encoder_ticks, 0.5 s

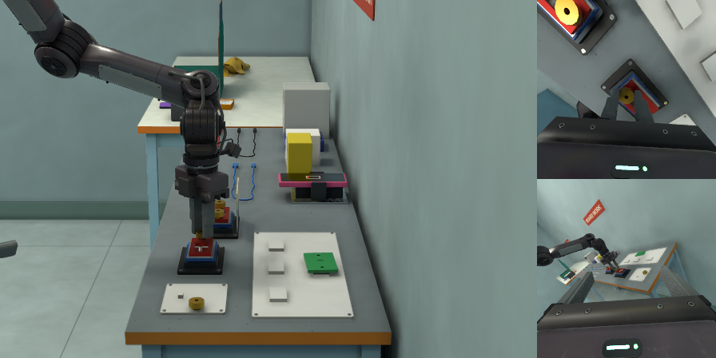R joints -46 68 -18 112 9 45 -124, 306 -183 249, 51 86 -7, 76 -49 -44, 110. L joints 8 36 -10 72 -70 -51 -50, 415 364 51, 0 0 -100, 85 -53 0, 23. Torso joints 930. Base. Camera 964 -1161 651, -25 92 -29, 96 26 0
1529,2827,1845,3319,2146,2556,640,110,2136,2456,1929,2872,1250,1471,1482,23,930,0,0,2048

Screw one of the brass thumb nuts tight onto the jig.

1531,2827,1844,3318,2145,2556,639,110,2206,2552,1736,2880,1281,1598,881,0,931,0,0,2048
